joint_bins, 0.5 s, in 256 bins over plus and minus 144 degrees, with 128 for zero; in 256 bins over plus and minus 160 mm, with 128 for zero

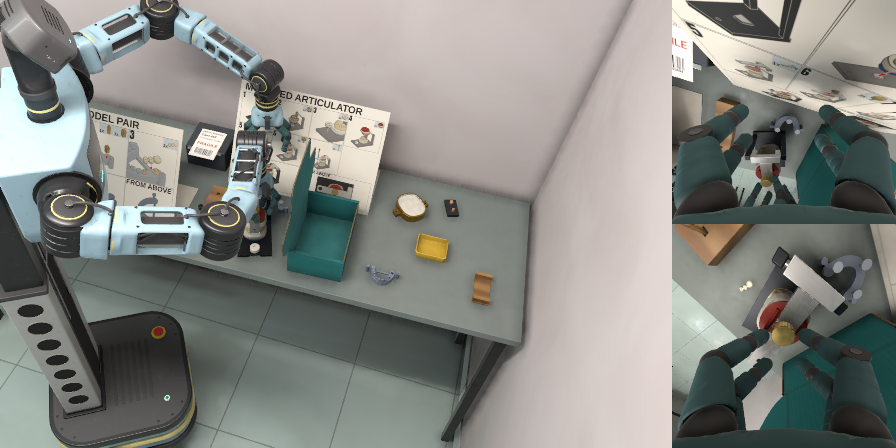R joints 77 10 -94 81 75 -86 48, 469 3 939, 4 -8 -100, 91 41 0, 29, tips 18 -23 131, 19 23 131, -19 21 131, -19 -21 131. L joints 97 38 -110 85 -83 74 34, 535 193 991, 1 -1 -100, 98 -20 1, 72, tips 19 44 131, 19 -45 131, -19 -45 131, -19 44 131. Torso joints 780. Base. Camera 264 -1050 2193, 24 59 -77, 96 -28 8

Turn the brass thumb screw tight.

130 128 125 128 130 134 76 66 128 128 128 128 128 128 128 128 128 128 128 128 128 128 128 128 128 128 128 164 128 128 128 128 128 128 128 128 128 128 128 128 128 128 128 128
